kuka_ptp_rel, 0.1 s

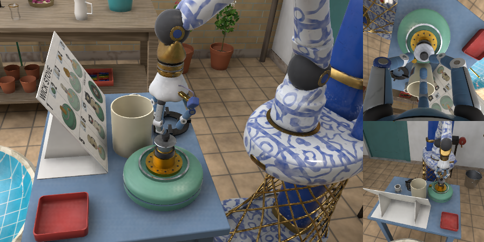R joints 0 17 -14 111 5 53 10, 460 -87 921, 0 0 -100, 89 -45 0, 34, tips 0 -31 145, 19 11 144, -19 11 144. Torso joints 464. Base. Camera 849 486 1424, -49 -65 -58, -83 56 7

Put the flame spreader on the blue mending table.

PTP_REL {A1 0.09, A2 0.51, A3 0.08, A4 0.48, A5 0.19, A6 -0.99, A7 -0.16}
GRIP(35.8)
SET_thumb({thumb_x 0.0, thumb_y 1.9, thumb_z 0.3})
SET_index({index_x -2.6, index_y -1.7, index_z 0.7})
SET_middle({middle_x 1.4, middle_y -1.6, middle_z 0.7})
